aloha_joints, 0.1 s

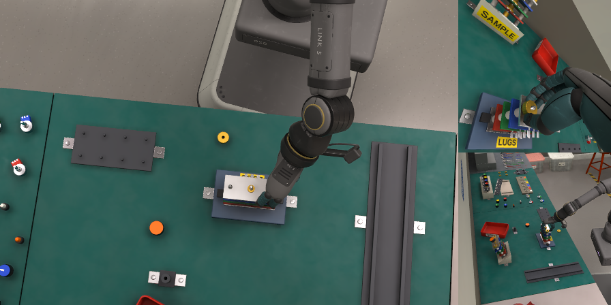R joints -48 6 -31 112 -40 39 61, 498 65 111, 1 -12 -99, 94 -33 5, 14, tips 8 29 103, 19 55 105, 3 57 106. Torso joints 429. Base. Camera 703 50 1344, -20 -6 -98, -27 96 -1
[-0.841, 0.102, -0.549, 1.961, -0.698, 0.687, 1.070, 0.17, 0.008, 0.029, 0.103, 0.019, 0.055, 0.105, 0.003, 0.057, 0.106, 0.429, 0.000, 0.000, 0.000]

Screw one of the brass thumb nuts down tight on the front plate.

[-0.834, 0.120, -0.549, 1.940, -0.675, 0.705, 1.050, 0.00, 0.010, 0.036, 0.101, 0.018, 0.050, 0.103, 0.003, 0.053, 0.105, 0.429, 0.000, 0.000, 0.000]
